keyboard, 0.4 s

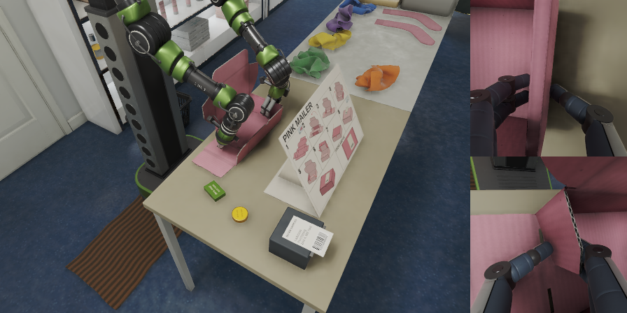R -74 819 860, -8 80 60, 59 -45 67, 0, tips 0 -3 142, 12 10 148, -12 13 147. L 102 816 1010, -25 97 2, 59 14 79, 20, tips 0 8 146, 12 -28 146, -12 -29 146. Base. Camera 1597, -4 73 68, 100 5 0

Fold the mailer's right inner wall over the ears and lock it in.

L> d1 j1 x20 thumb 0 -25 -17 index 0 22 -7 middle 0 20 -7
